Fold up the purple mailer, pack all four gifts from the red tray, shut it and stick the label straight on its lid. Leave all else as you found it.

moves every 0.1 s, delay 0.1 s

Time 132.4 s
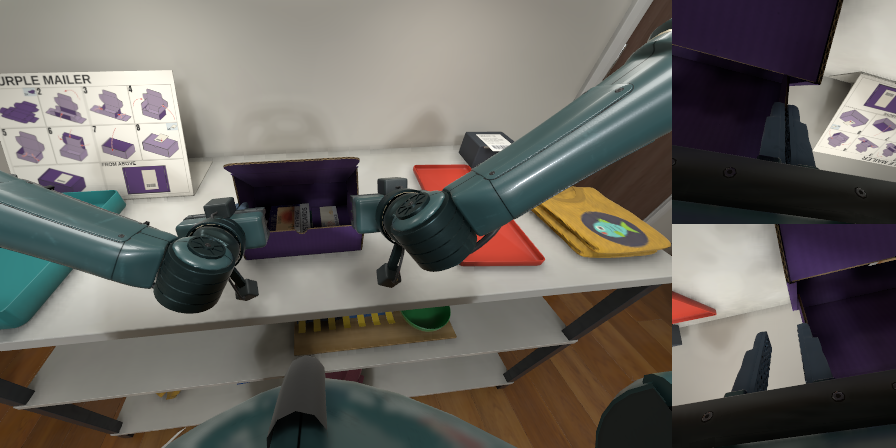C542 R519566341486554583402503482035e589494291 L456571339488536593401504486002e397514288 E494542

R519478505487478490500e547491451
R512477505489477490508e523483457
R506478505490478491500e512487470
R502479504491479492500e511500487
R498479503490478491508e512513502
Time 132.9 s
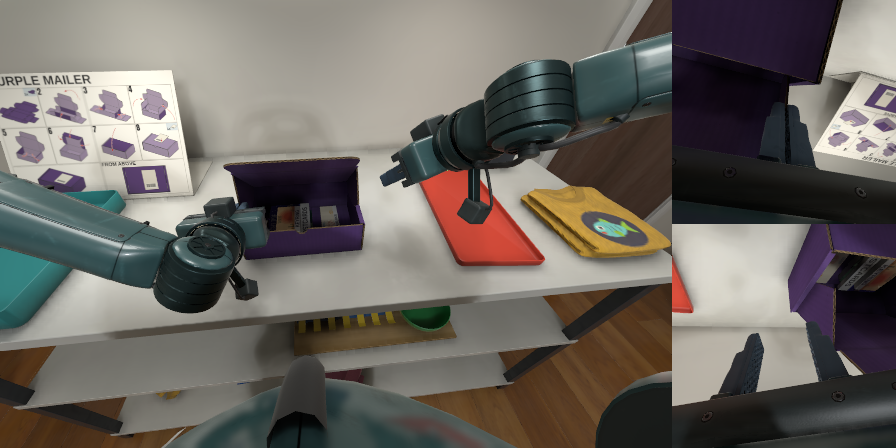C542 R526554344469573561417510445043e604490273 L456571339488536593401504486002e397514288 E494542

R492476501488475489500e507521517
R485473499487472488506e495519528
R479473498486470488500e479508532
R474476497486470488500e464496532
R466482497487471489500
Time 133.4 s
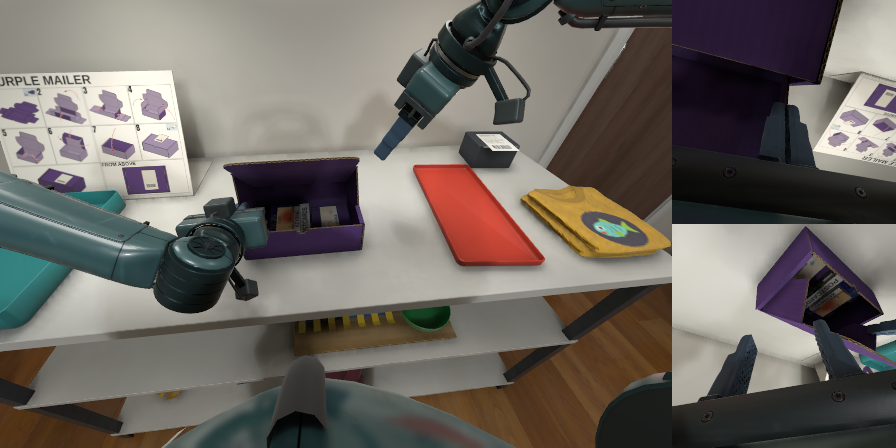C542 R516540344464591520459504409057e598496286 L456571339488536593401504486002e397514288 E494542

R460489497488474490500
R455497497489476491500
R451501496490478491503
R451504497491479491500
R454503498492481492500
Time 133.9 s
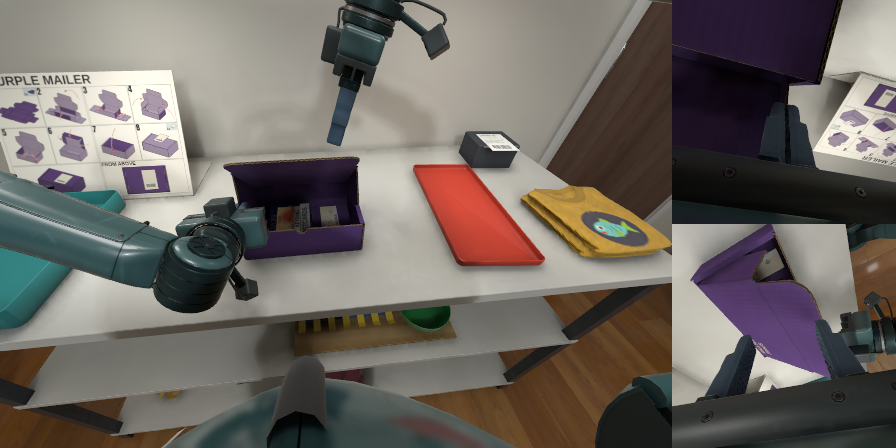C542 R492539342478597489499489401060e567496302 L456571339488536593401504486002e397514288 E494542

R464503498493485494500
R476502498495490497500
R489501500
R497500500500499500500
hold
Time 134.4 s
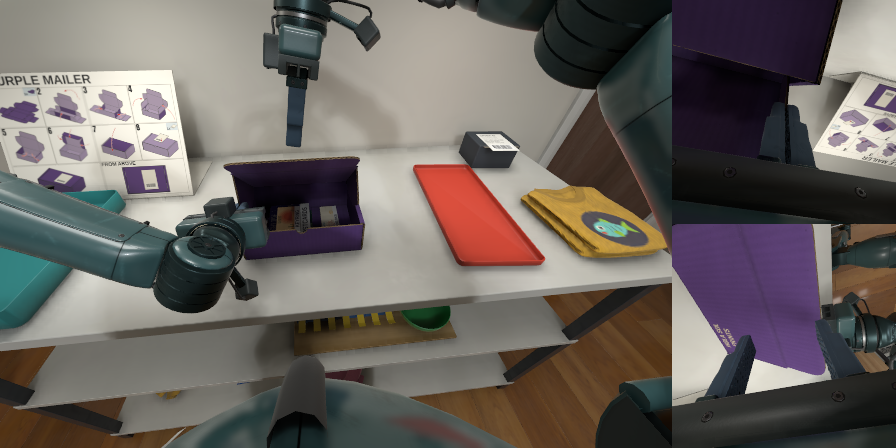C542 R483540342484597480511482402060e549500305 L456571339488536593401504486002e397514288 E494542

hold
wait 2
R500499501
R500499502
hold
hold
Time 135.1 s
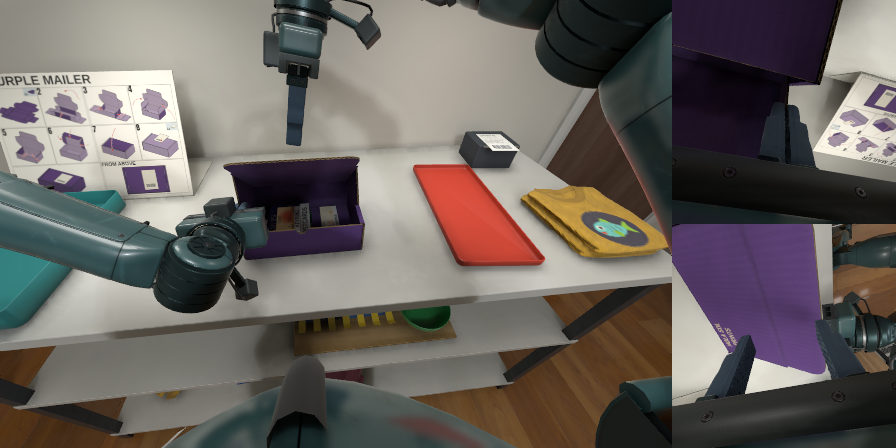C542 R483539342484597481511483402060e549499305 L456571339488536593401504486002e397514288 E494542

hold
R501504500
R501509500e502499500
R502514499500499500500
R502516498
R502518495502499500500
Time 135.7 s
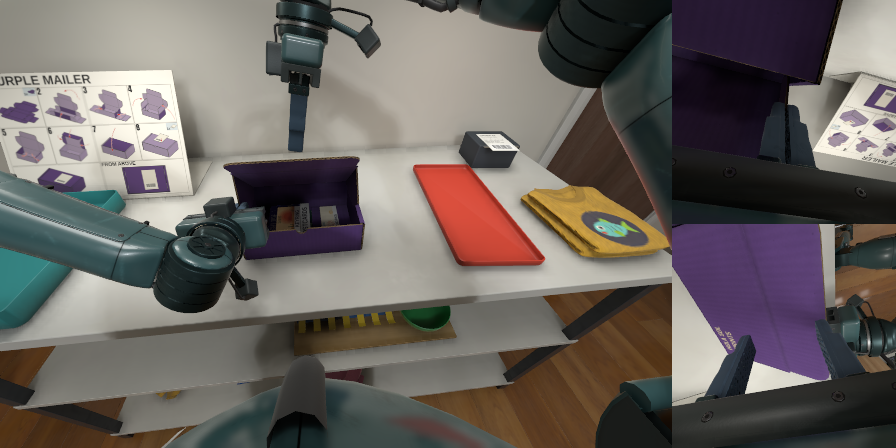C542 R484543342484597481512483402060e551500306 L456571339488536593401504486002e397514288 E494542

R501517492504500500500
R501515493509500501500
R501515494514500502500
R501513497517500502500 L500498500
R501511499518500502500
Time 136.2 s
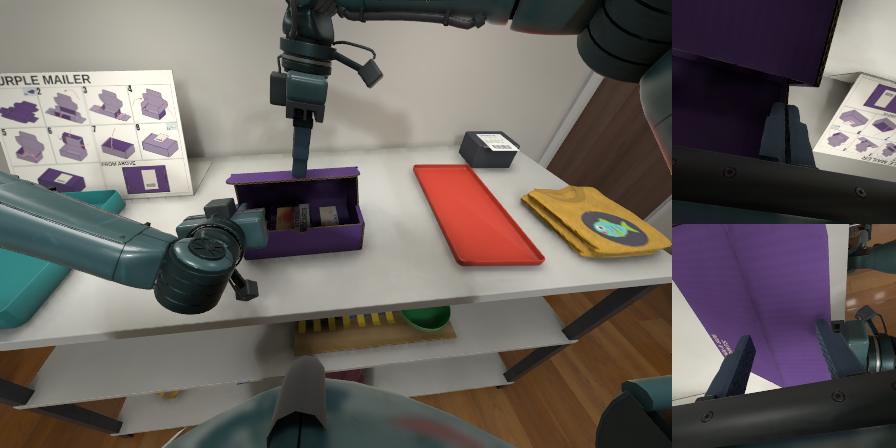C542 R484551339483598495512497401060e560497303 L456571339488535593401503486002e397514288 E494542

R500509500518500502500
R500509501519500502500
R500509503519500503500
R500510504517500503500e505486488
R500509505513500502500e501489491
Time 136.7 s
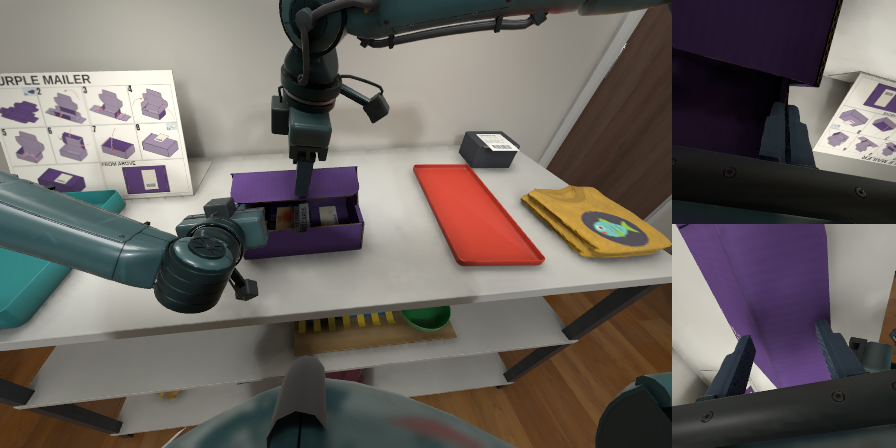C542 R484555339479594527511529405060e565490298 L456571339488535593401503486002e397514288 E494542

R500506504509500501500 L500499500501500499512
R500504502505500500500 L501499499
L501499497500501500512
L501498492
L501496487500500500500e502495499
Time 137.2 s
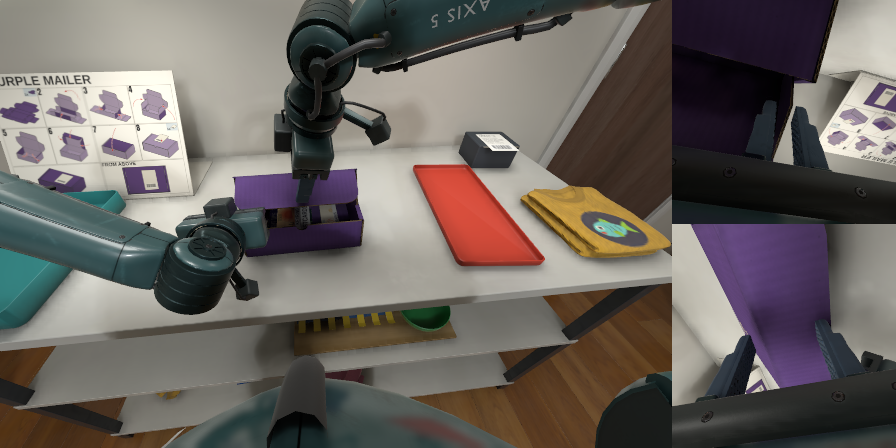C542 R484557340478590537511540409060e565488296 L456571338488535593401503486017e397514288 E494542

L502495486
L500496489499500500503
L490497494494500500500
L478498498488501501508
L466498505481501500500e460487454
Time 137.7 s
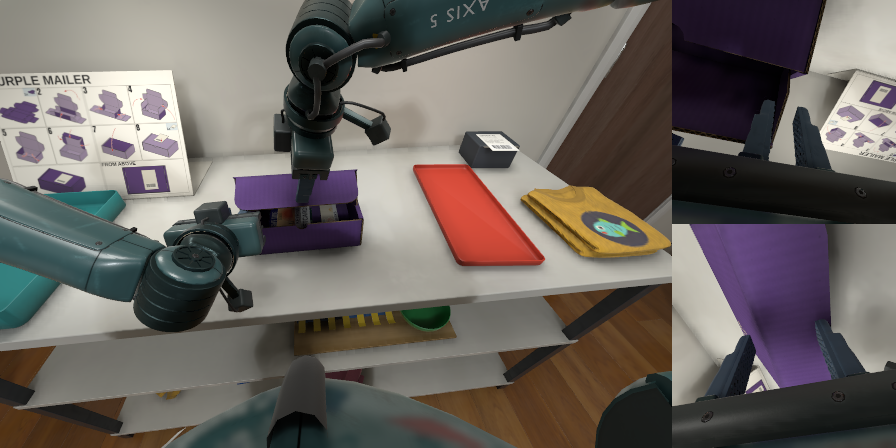C542 R484557340478590537511540409060e565488296 L454569333488540591401502486025e392511282 E494542

L461498513476501499510
L464500524475501498500
L469503534476501496515
L477506541477501495500
L484507544477502494521
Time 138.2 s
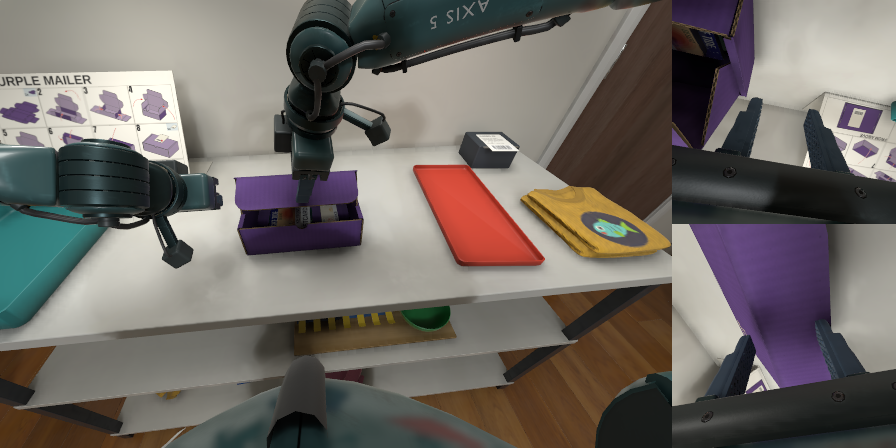C542 R484557340478590537511540409060e565488296 L437569345492573568401501488051e381508268 E494542

L492510545478503494500
L497512545480503493522
L506514542482503493500
L515515536484502493519
L528517528486502493500
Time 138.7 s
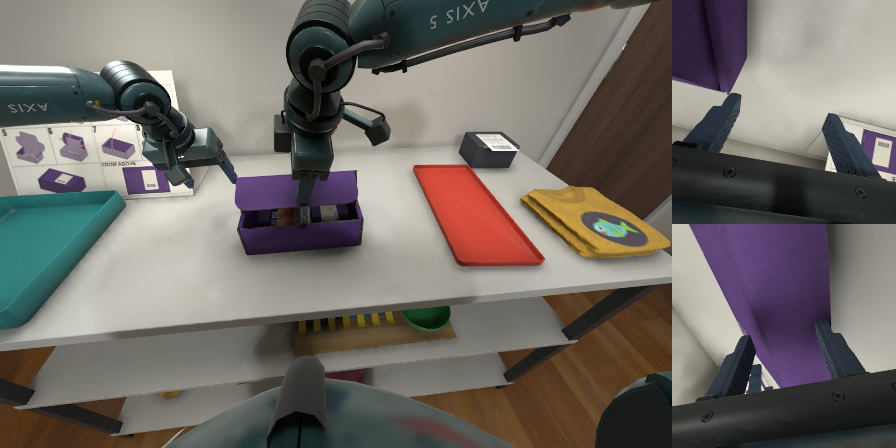C542 R484557340478590537511540409060e565488296 L436574368505593537401509491087e395514286 E494542

L538519523488502493515
L544520518490502493500
L548519515492501493505
L550515508495500495500
L549510502497500498500
